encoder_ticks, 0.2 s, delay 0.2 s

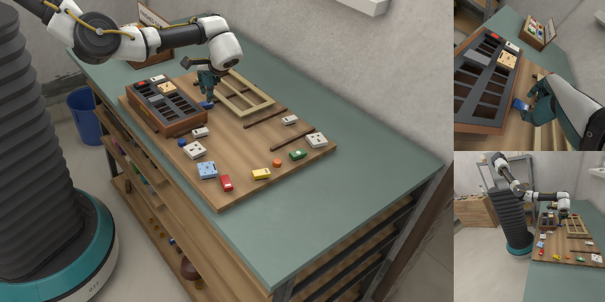R joints 24 44 56 76 -82 -83, 429 -501 75, 0 1 -100, 56 83 0, 19, tips 15 23 124, 15 71 126, 6 43 74, -10 40 66, -22 39 59. Torso joints 438. Base. Camera -371 -1087 743, 63 39 -67, 56 -83 4
2318,2549,2681,2917,1119,1107,19,15,23,124,15,71,126,6,43,74,-10,40,66,-22,39,59,438,0,0,2048

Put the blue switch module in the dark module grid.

2325,2545,2668,2911,1121,1097,19,15,23,124,15,71,126,6,43,74,-10,40,66,-21,39,59,438,0,0,2048
